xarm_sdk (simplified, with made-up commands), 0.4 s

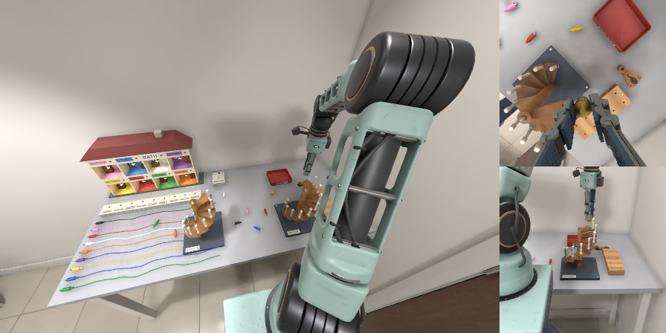R 474 -238 234, 0 -1 -100, 89 -46 1, 23. Base. Camera 2 118 729, 73 -15 -67, -21 -98 0
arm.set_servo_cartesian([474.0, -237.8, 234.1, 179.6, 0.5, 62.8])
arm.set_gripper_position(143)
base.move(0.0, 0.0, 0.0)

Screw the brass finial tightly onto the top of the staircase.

arm.set_servo_cartesian([406.8, -203.4, 266.9, 180.1, 0.3, 67.1])
arm.set_gripper_position(1)
base.move(-0.2, 0.0, 0.0)
